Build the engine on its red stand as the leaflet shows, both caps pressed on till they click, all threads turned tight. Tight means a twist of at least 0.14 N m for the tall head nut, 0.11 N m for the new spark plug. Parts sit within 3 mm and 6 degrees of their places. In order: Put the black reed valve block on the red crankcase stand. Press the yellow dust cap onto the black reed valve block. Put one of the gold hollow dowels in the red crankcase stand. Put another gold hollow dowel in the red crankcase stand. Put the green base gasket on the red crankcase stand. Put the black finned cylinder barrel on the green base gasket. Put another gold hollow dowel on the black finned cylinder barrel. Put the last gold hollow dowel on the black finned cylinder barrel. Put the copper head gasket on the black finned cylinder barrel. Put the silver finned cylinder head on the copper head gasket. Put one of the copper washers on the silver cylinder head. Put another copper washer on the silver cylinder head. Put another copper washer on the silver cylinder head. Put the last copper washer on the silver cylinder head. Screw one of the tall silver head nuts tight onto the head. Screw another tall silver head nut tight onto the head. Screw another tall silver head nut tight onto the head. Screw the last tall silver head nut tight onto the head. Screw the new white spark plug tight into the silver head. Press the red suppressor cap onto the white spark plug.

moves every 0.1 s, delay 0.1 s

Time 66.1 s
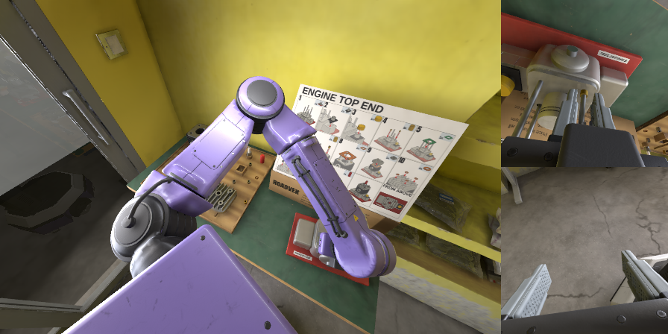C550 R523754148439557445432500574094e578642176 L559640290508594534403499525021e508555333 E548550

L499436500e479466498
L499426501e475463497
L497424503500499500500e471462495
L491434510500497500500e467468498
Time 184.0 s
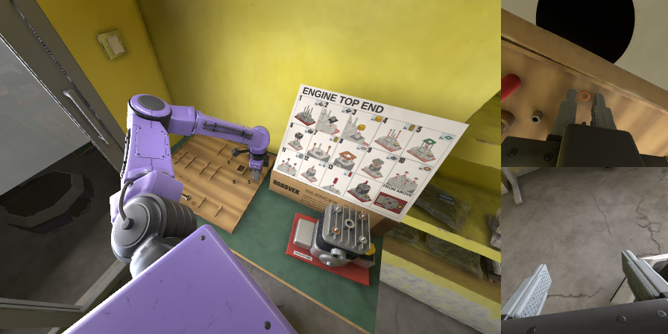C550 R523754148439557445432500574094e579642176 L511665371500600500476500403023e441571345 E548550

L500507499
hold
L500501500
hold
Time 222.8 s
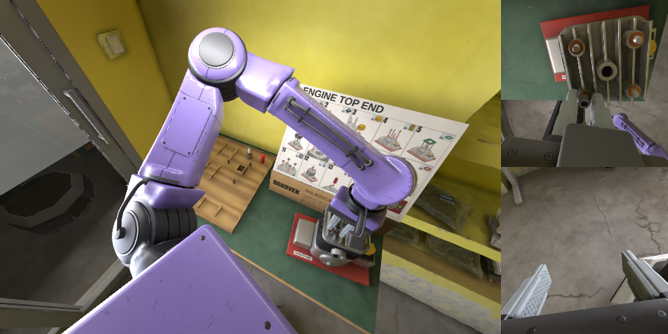C550 R523754148439557445432500574094e579642176 L560619294500600500583501445021e491535331 E548550

L500499500500467500500
L500500500500483500500
L500500500
hold
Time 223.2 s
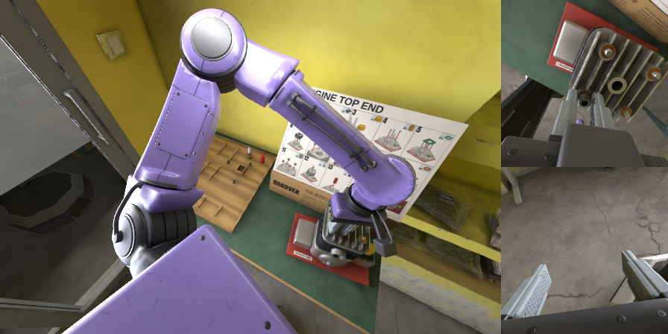C550 R523755148439557445432500574094e579642176 L560619294500600500599500489021e491529327 E548550

hold
hold
L500500500500500500479
hold
hold
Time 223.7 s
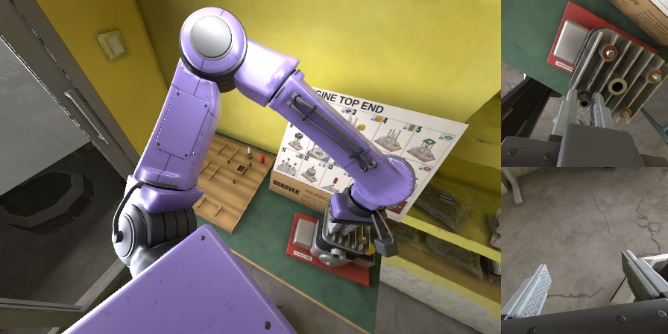C550 R523754148439557445432500574094e579642176 L560619294500600500599500490019e491529327 E548550

hold
L499500500500507500500e499506506
L499500500500518500500
L499500500500536500500
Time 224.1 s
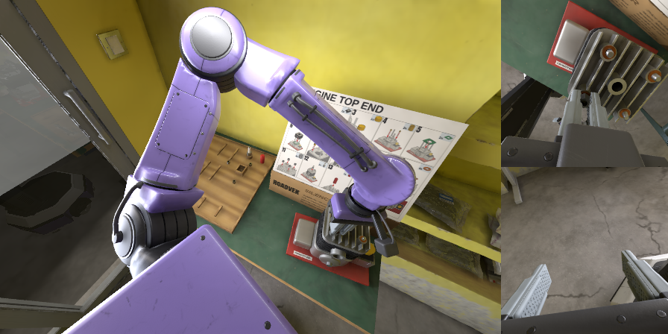C550 R523755148439557445432500574094e579642176 L560619294500600500599500489012e491529327 E548550

L499500500500554500500e500523519
L499500500500567500500
L500500500500574500500e500533523
L500500500500577500500
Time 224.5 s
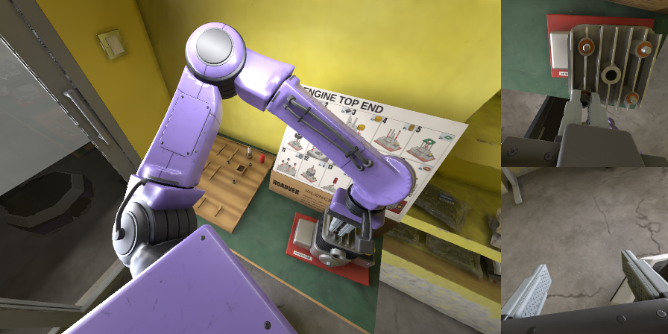C550 R523755148439557445432500574094e578642176 L560620294500600500582500443012e491535332 E548550

L500500500500578500500e501534519
L500500500500578500500
L500500500500578500500e502533515
L500500500500578500500
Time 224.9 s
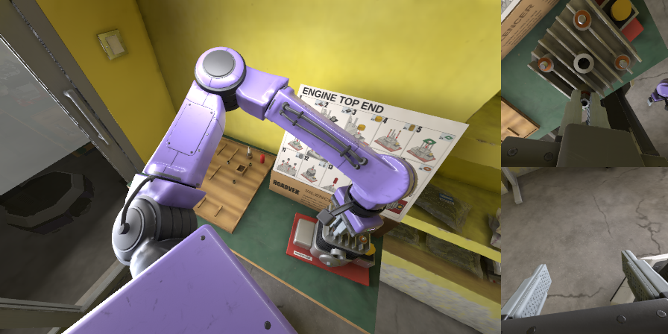C550 R523754148439557445432500574094e579642176 L560620294500600500510500400012e491546338 E548550

L500500499500578500500e503532511
L500500499500578500500
L500500499500578500500e503532508
L500500499500578500500
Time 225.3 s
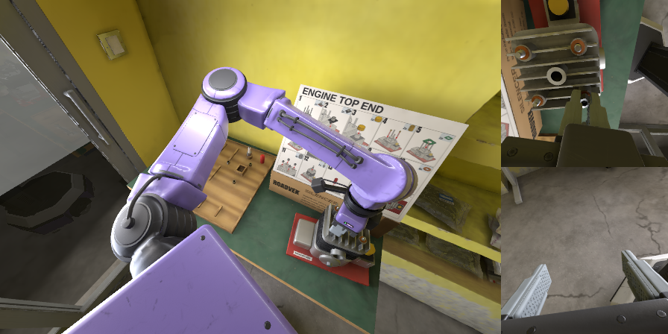C550 R523755148439557445432500574094e578642176 L560620294500600500431500428012e491556342 E548550

L500500499500578500500e503533506
L499500499500578500500
L499500499500578500500e504532503
L499500499500578500500
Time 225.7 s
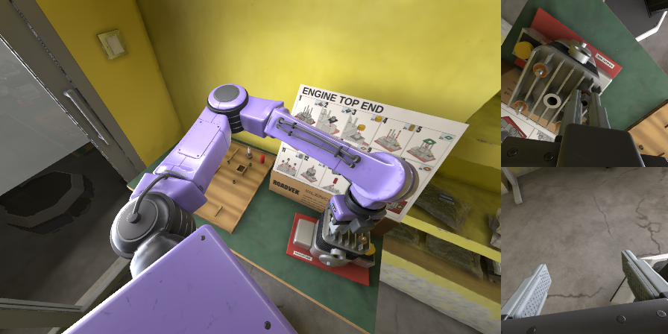C550 R523754148439557445432500574094e578642176 L560620294500600500400500506012e492565344 E548550

L499500499500579500500e504531501
L499500499500579500500
L499500499500579500500e505531498
L499500499500578500500
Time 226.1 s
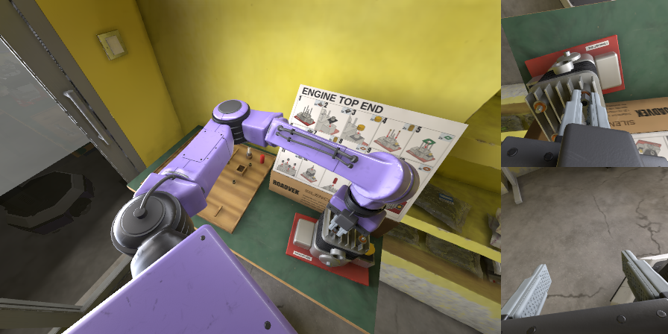C550 R523755148439557445432500574094e578642176 L560620294500600500441500580012e493575344 E548550

L498500499500578500500e503532497
L498500499500572500500
L498500499500560500500
L498500500500543500500
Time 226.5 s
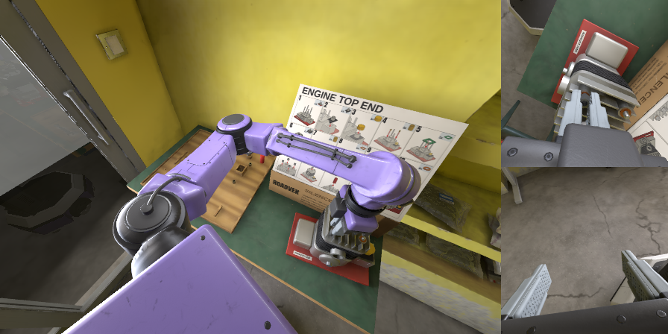C550 R523754148439557445432500574094e578642176 L560620294500600500522500598012e495584343 E548550

hold
L499500500500511500510
L499500500500503500509
hold
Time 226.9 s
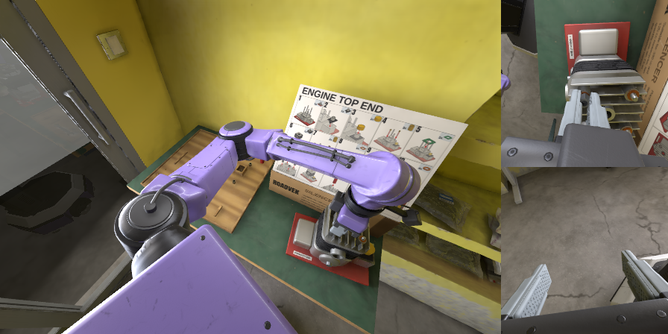C550 R523755149439557445432500574094e578642176 L560620294500600500556500583012e495588343 E548550

hold
L500500499500493500500e500501500
L500500499500482500500
L500500499499465500500
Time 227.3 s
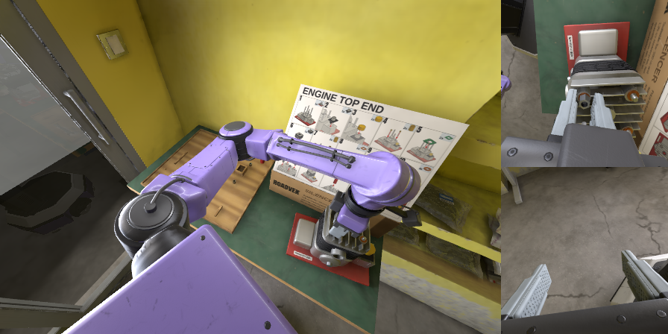C550 R523755148439557445432500574094e578642176 L560620294500600500556500583022e496588343 E548550

L500500500500446500500e497480504
L500500500500432500500
L500499500500425500500e496471504
L500499501500423500500
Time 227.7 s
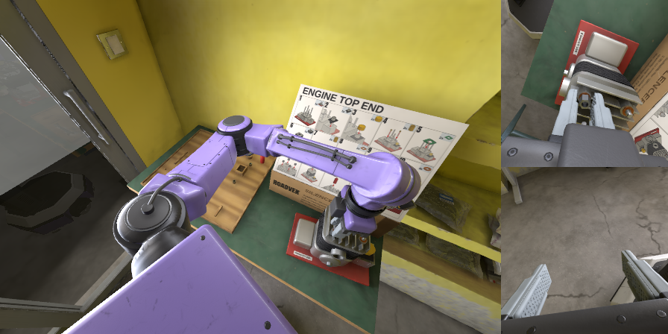C550 R523755148439557445432500574094e579642176 L560620293500600500510500600021e495583344 E548550

L500499501500422500500e494472503
L500500501500421500500
L500500500500421500500e496473500
L500500500500421500500
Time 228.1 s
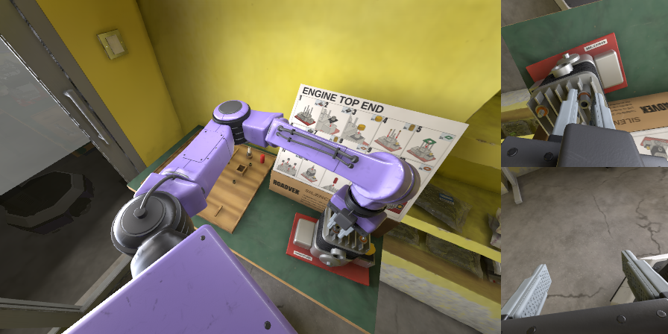C550 R523754148439557445432500574094e579642176 L560620294500600500431500572021e494573344 E548550

L500499500500422500500e496472498
L500499500500422500500
L500499500500422500500e496472496
L500500500500421500500
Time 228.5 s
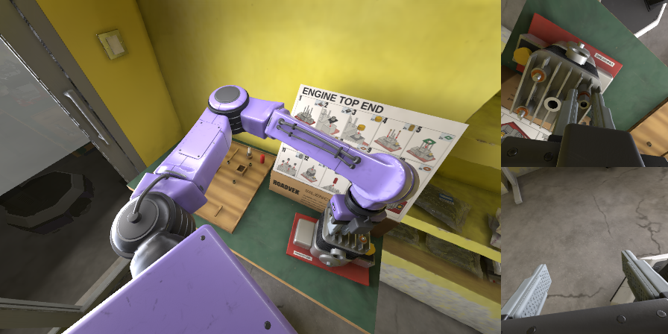C550 R523755148439557445432500574094e578642176 L560620294500600500400500493021e493563344 E548550

L500500500500421500500e497472493
L500500500500421500500
L499499500500422500500e497472491
L500499500500422500500
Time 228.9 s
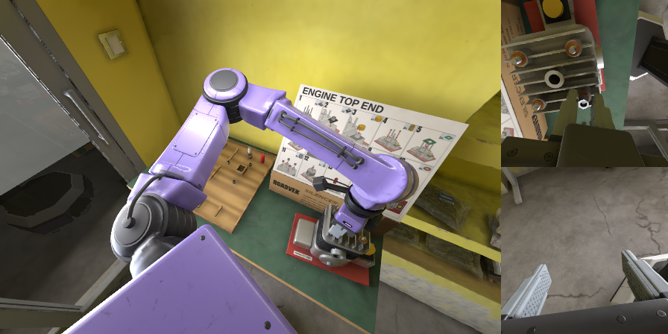C550 R523754148439557445432500574094e579642176 L560620294500600500441500419021e492554341 E548550

L500499500500422500500e498471488
L500500500500422500500
L500500500500421500500e498471485
L500500500500421499500
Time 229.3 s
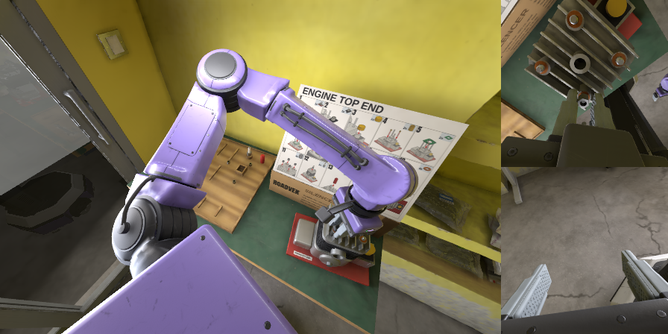C550 R523755148439557445432500574094e579642176 L560620294500600500524500403021e491544337 E548550

L500499500500421500500e499470480
L500499501500428500500
L500499501500440500500
L500500500500458500500e500483486
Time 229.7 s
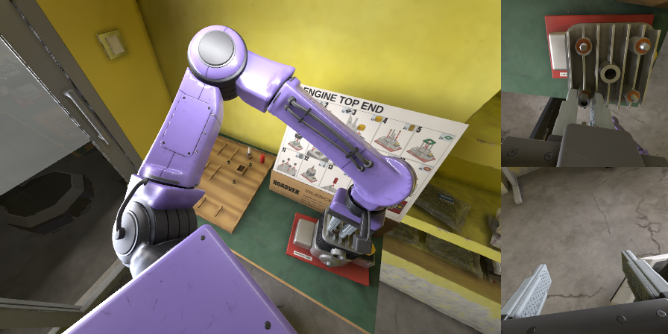C550 R523755148439557445432500574094e578642176 L560620294500600500590500455021e491534331 E548550

L500500500500476499500
hold
hold
L499500501500499500500
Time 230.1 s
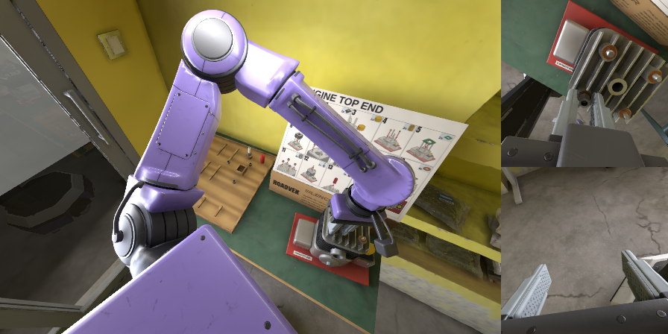C550 R523755148439557445432500574094e578642176 L560620294500600500600500491021e491530327 E548550

hold
L500500500500500500479
hold
hold
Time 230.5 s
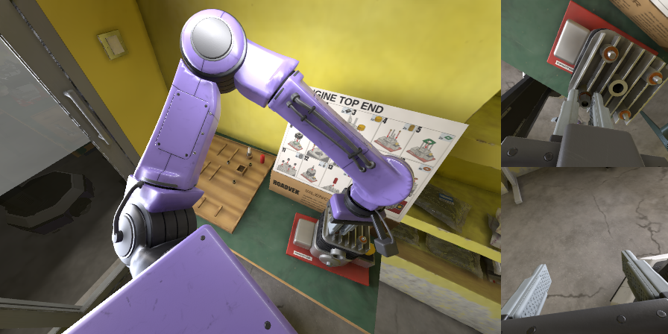C550 R523755148439557445432500574094e578642176 L560620294500600500600500492012e491530327 E548550

hold
L499500500500502500500
L499500500500512500500
L499500500500526500500e500512510
L499500500500546500500
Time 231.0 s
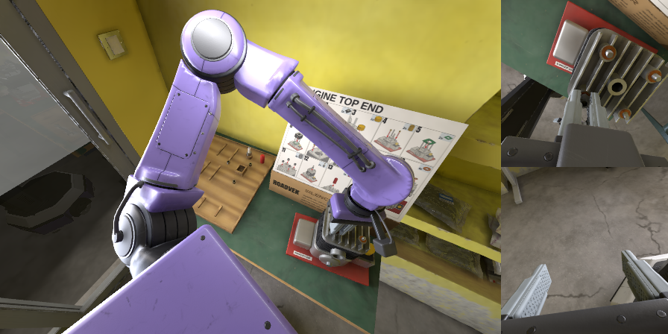C550 R523755148439557445432500574094e578642176 L560620294500600500599500486012e491530327 E548550

L499500500500561501500e500527521
L499500500500572501500
L499500500500576500500e501533521
L499500500500578500500e500533520
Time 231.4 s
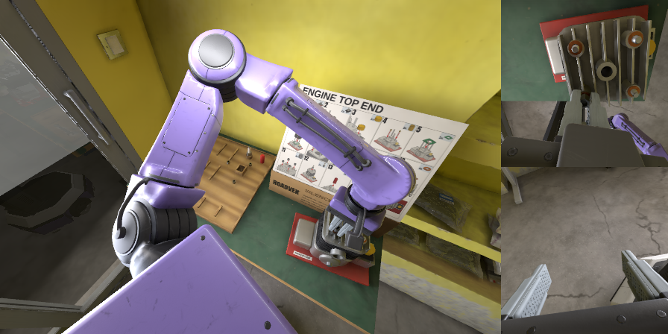C550 R523754148439557445432500574094e578642176 L560620294500600500569500428012e491537333 E548550

L500500500500578500500
L500500500500578500500e502532515
L500500499500578500500
L500500499500578500500e503533512
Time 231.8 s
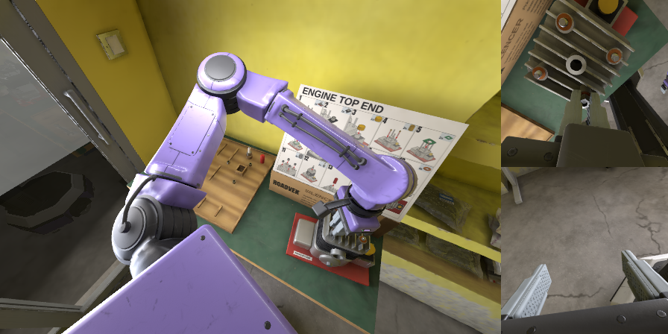C550 R523755148439557445432500574094e579642176 L560620294500600500490500401012e491547339 E548550

L500500499500579500500
L499500499500579500500e502532509
L499500499500579500500
L499500499500578500500e503531506
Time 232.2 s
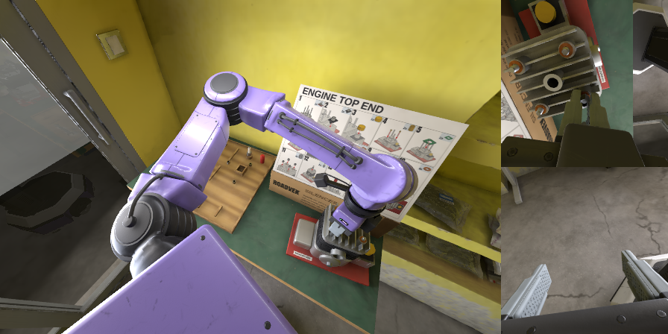C550 R523754148439557445432500574094e578642176 L560620294500600500417500444012e492557342 E548550

L499500499500578500500
L499500499500578500500e502532505
L499500499500579500500
L499500499500579500500e503533502
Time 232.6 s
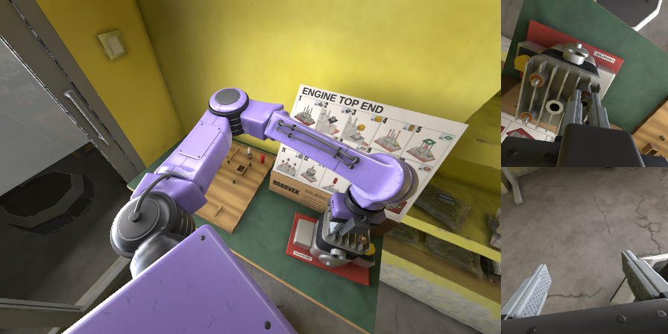C550 R523755148439557445432500574094e578642176 L560620294500600500404500527012e492566344 E548550

L499500499500579500500
L499500499500578500500e504531499
L499500499500578500500
L499500499500578500500e505533496
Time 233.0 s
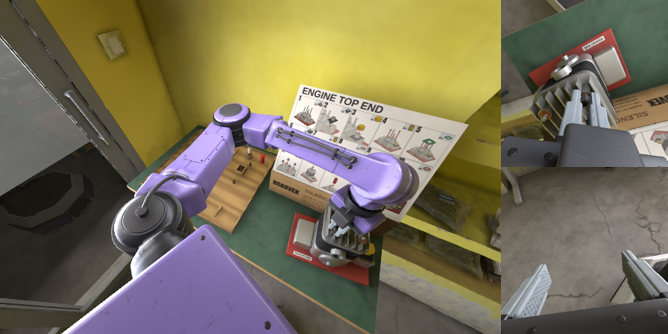C550 R523755148439557445432500574094e578642176 L560620294500600500459500591012e493576344 E548550

L499500499500577500500
L499500499500567500500
L499500500500553500500
L499500500500533500500
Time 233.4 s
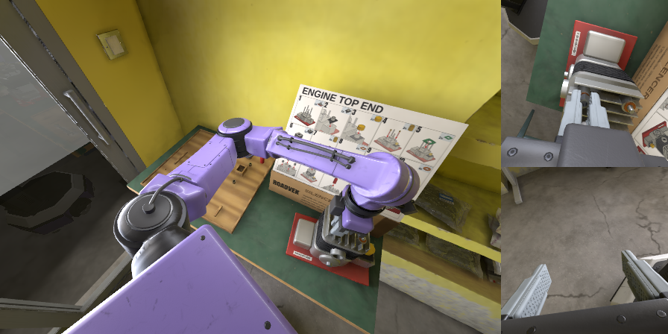C550 R523755148439557445432500574094e578642176 L560620294500600500538500592012e495585343 E548550

L499500500500517500510
L499500500500506500509
hold
hold
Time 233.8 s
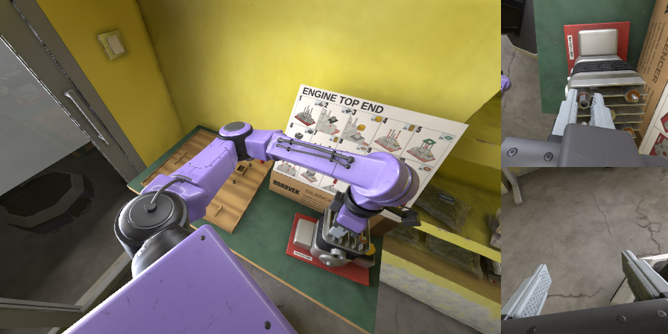C550 R523755148439557445432500574094e579642176 L560620294500600500557500582021e496588343 E548550

L500500499500498500500
L500500500500488500500e499498501
L500500500500474500500
L500500500500455500500e498485503
L500499500500439500500
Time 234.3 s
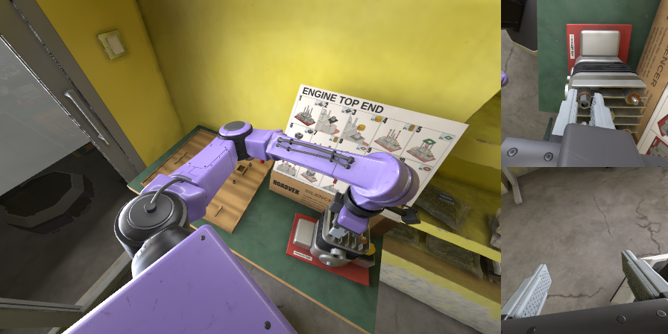C550 R523755148439557445432500574094e578642176 L560620294500600500548500588021e495587343 E548550

L500499500500428500500e495473505
L500499500500423500500
L500500500499422500500e496472502
L500500500499422500500
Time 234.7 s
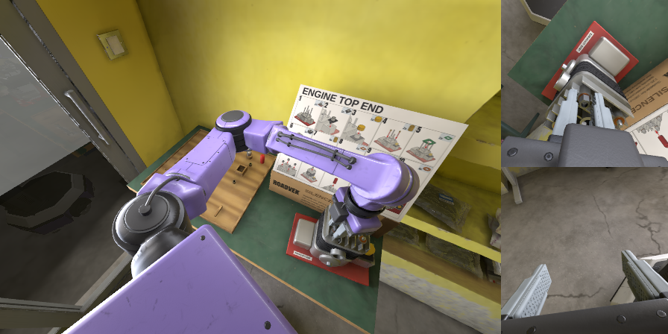C550 R523755148439557445432500574094e578642176 L560620294500600500478500598021e494579344 E548550

L500500500500422500500e497474500
L500499500500421500500
L500499500500421500500e497472498
L500499500500421500500
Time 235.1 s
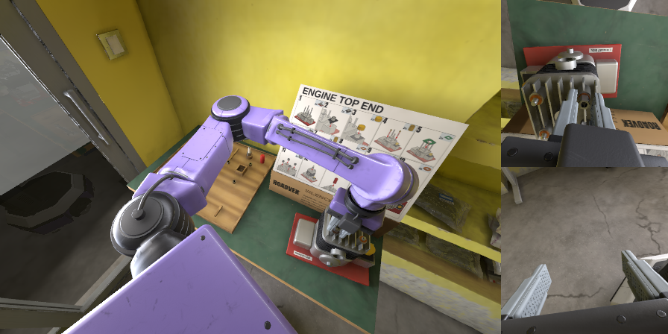C550 R523755148439557445432500574094e578642176 L560620294500600500411500546021e493570344 E548550

L500500500500422500500e497471496
L500500500500422500500
L500500500500422500500e497472494
L500499501500421500500
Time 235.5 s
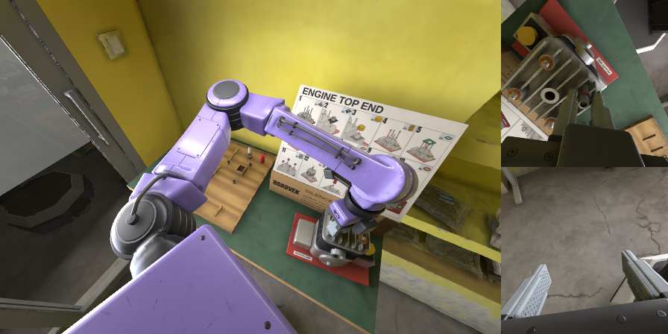C550 R523755148439557445432500574094e578642176 L560620294500600500408500461021e492560343 E548550

L500499500500421500500e498472491
L500499500500421500500
L499500500500422500500e498472489
L500500500500422500500
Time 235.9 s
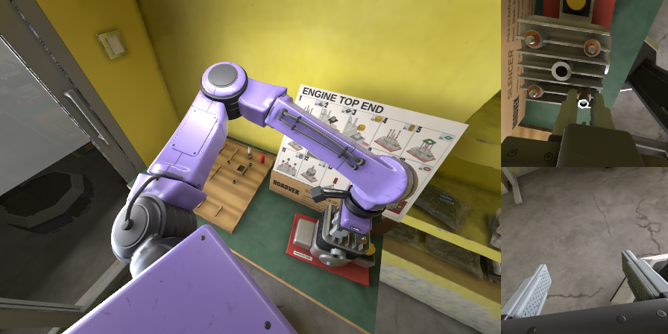C550 R523755148439557445432500574094e578642176 L560620294500600500471500404021e492550340 E548550

L500500500499422500500e498471485
L500499500500421499500e498470483
L500499500500421500500
L500499500500423500500e499470479
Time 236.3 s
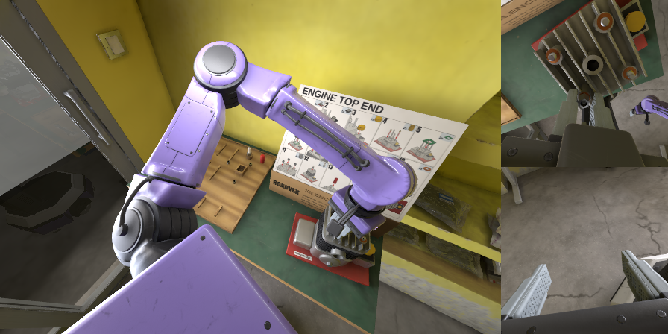C550 R523755148439557445432500574094e579642176 L560620294500600500554500416021e491541335 E548550

L500500501500434500500
L500500501500448500500
L500500501500467500500
hold
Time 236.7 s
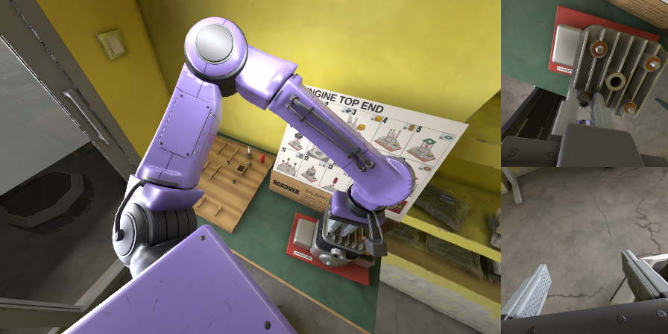C550 R523754148439557445432500574094e579642176 L560620294500600500597500477021e491531329 E548550

hold
hold
hold
L500500500500500500479
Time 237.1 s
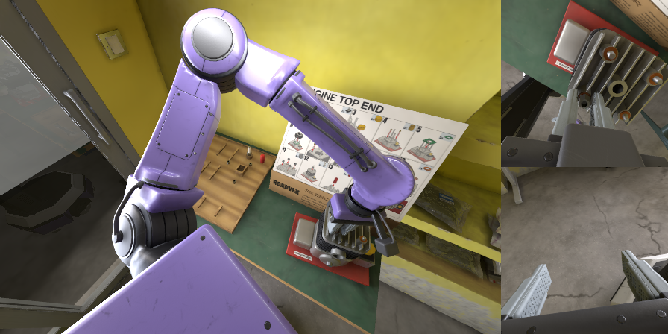C550 R523754148439557445432500574094e579642176 L560620294500600500600500492021e491529327 E548550

hold
hold
hold
L499500500500502500500e499503504
L499500500500512500500e499507508
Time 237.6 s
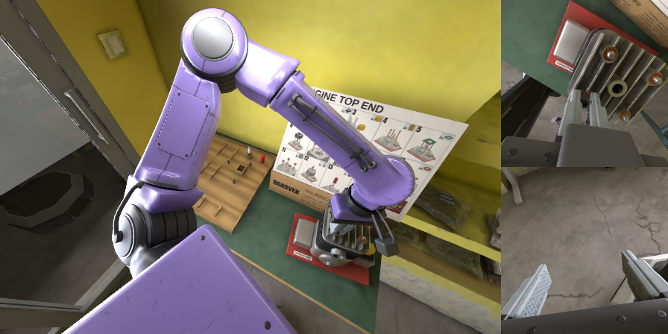C550 R523754148439557445432500574094e579642176 L560620294500600500600500492012e491529327 E548550

L499500500500526500500
L499500500500545500500e499519516
L499500499500561500500
L499500500500571500500e499530522
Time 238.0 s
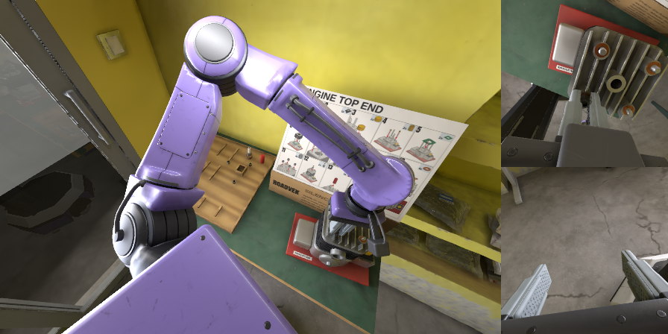C550 R523755148439557445432500574094e578642176 L560620294500600500595500469012e491533330 E548550

L499500499500576500500
L499500500500577500500e500533520
L499500499500577500500
L499500499500577500500e501533516
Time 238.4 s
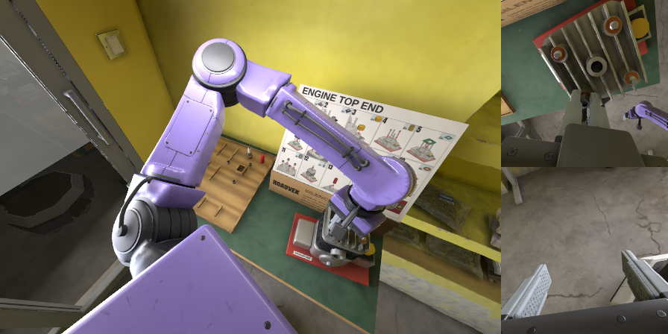C550 R523754148439557445432500574094e578642176 L560620294500600501543500410012e491542336 E548550

L499500499500578500500
L499500499500578500500e501533513
L499500499500578500500
L499500499500577500500e502532509
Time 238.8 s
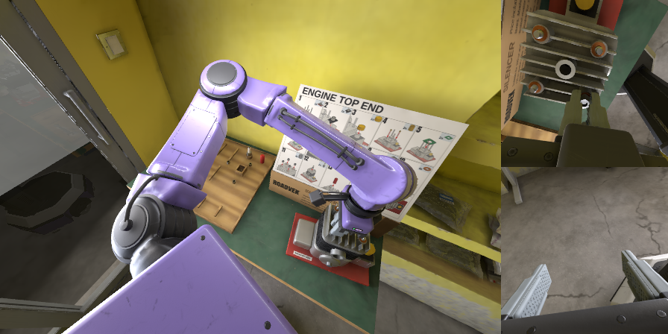C550 R523754148439557445432500574094e578642176 L560620294500600500460501408012e491552341 E548550

L499500499500578500500
L499500499500578500500e503530506
L499500499500578500500e503531505
L499500499500577500500
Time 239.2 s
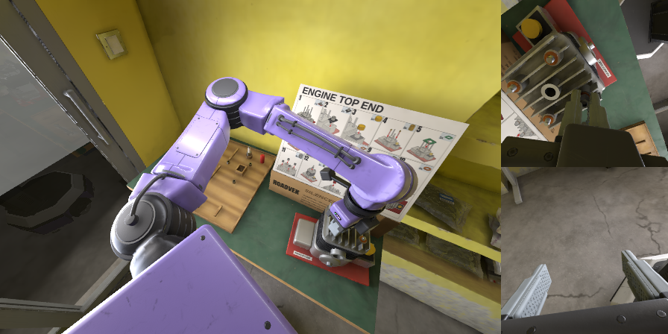C550 R523754148439557445432500574094e579642176 L560620294500600500404500471012e492561343 E548550

L499500499500577500500e503531503
L499500499500578500500
L499500499500578500500e504531500
L499500499500578500500
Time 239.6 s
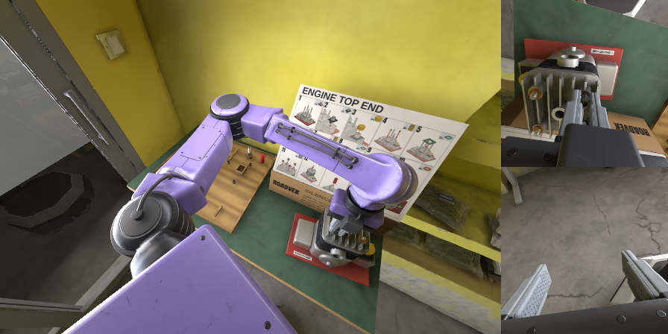C550 R523755148439557445432500574094e578642176 L560620294500600500416500554012e493571344 E548550

L499500499500576500500e504531498
L499500499500566500500
L499500499500553500500
L499500499500534500500
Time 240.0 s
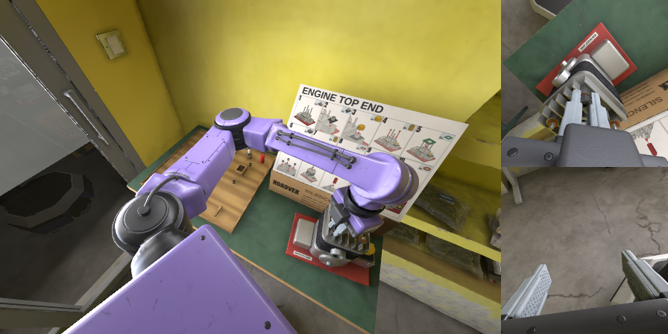C550 R523755148439557445432500574094e578642176 L560620294500600500482500598012e494580344 E548550

hold
hold
hold
hold
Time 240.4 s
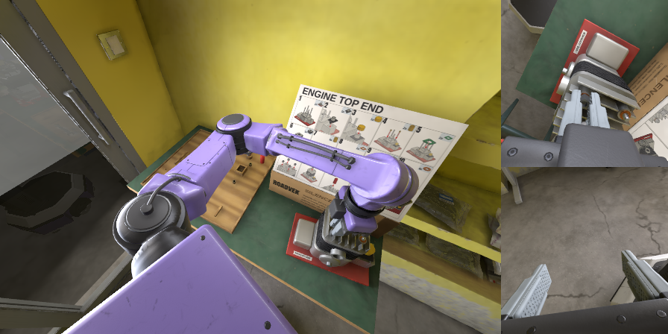C550 R523755148439557445432500574094e578642176 L560620294500600500510500599012e494583344 E548550

hold
L499500500500501500511
hold
hold
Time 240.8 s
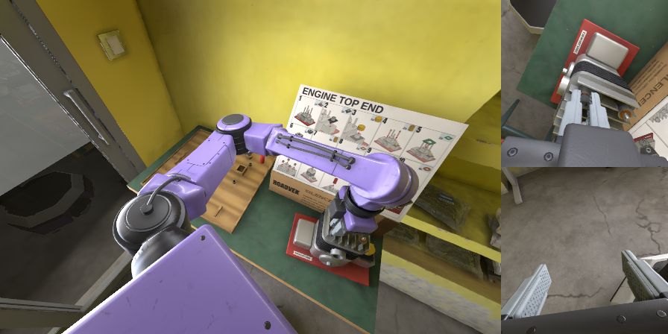C550 R523755148439557445432500574094e578642176 L560620294500600500511500599023e494583344 E548550

hold
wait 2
L499487501
L496477503500499500500e498486502
L488477511500496500500
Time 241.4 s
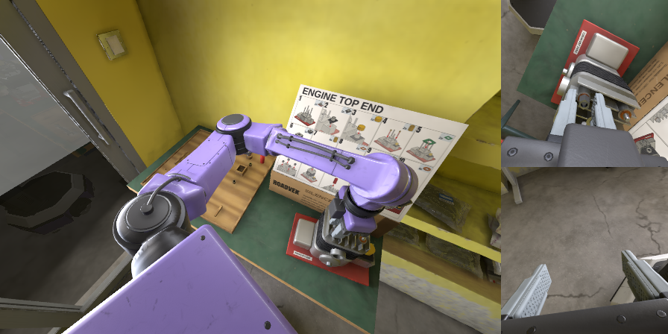C550 R523755148439557445432500574094e578642176 L560620294500600500512500599023e494582344 E548550

L477486521500492500500
L463495535500488500500
L451499546500484500500e434499515
L443503554500481501500e420502512
